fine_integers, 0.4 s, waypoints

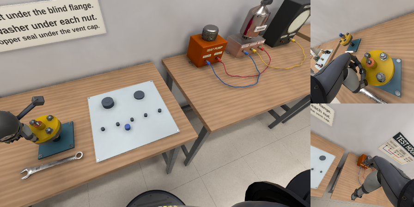R 478 -292 509, 0 0 -100, 100 0 0, 96, tips 15 -12 123, 21 106 124, 4 106 125, -13 107 122, -28 104 102. L 426 401 108, 0 0 -100, -60 -80 0, 6, tips 18 -31 107, 18 -61 109, 6 -45 63, -10 -42 56, -22 -42 51. Camera 123 -13 607, 60 -10 -79, -17 -99 0
47814,-29213,50895,-22217,-22210,-3,9600,1494,-1203,12306,2111,10564,12424,395,10632,12533,-1254,10667,12163,-2814,10435,10223,42593,40053,10797,29770,-9996,-5,631,1767,-3134,10690,1786,-6064,10872,650,-4464,6319,-988,-4197,5626,-2218,-4234,5119

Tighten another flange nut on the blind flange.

47951,-29205,50857,-22213,-22207,2,9600,1492,-1200,12307,2112,10562,12425,393,10631,12533,-1256,10666,12164,-2815,10434,10224,42620,39948,10794,29485,-10806,0,0,2039,-5204,9506,2292,-3988,9481,652,-4470,6316,-997,-4212,5618,-2155,-4158,5172
